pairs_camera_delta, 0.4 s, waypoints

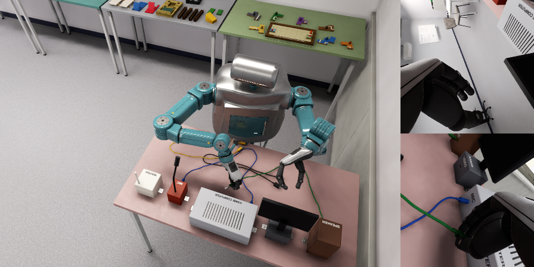R 154 231 1360, -4 66 75, 52 66 -55, 8, tips 16 37 123, 21 60 124, 5 60 124. L 321 182 1026, 1 100 2, 100 -1 -1, 30, tips 15 -24 124, 21 -69 126, 4 -69 125. Base. Camera 1286, -1 -63 -77

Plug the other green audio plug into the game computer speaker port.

R: position x=+1 y=+0 z=+0 rotation rx=+0.0 ry=+0.0 rz=+0.0 grip=-8 thumb thumb_x=+1 thumb_y=+12 thumb_z=-4 index index_x=+0 index_y=-10 index_z=-4 middle middle_x=-1 middle_y=-4 middle_z=-2 | L: position x=+1 y=+0 z=+0 rotation rx=+0.0 ry=-0.1 rz=+0.0 grip=-1 thumb thumb_x=+0 thumb_y=+0 thumb_z=+0 middle middle_x=+0 middle_y=+1 middle_z=+0 | base forward=-15 left=-45 turn_left=+0.0
